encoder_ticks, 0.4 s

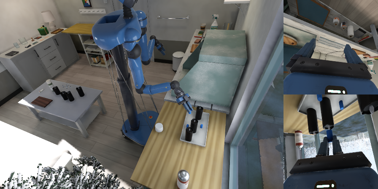R joints 16 -5 119 -29 -71 34, 489 -438 1060, 49 -61 -62, 78 63 0, 17. L joints 76 1 120 35 -108 -61, 288 541 1050, 57 0 -82, 0 100 0, 94. Torso joints 801. Base. Camera 318 -1286 1993, -16 73 -66, 99 11 -12
2230,1994,3404,1723,1242,2434,17,2912,2061,3410,2449,821,1355,94,801,0,0,2048

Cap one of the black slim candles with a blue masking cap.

2230,1993,3405,1723,1242,2434,9,2912,2061,3410,2450,821,1355,94,801,0,0,2048
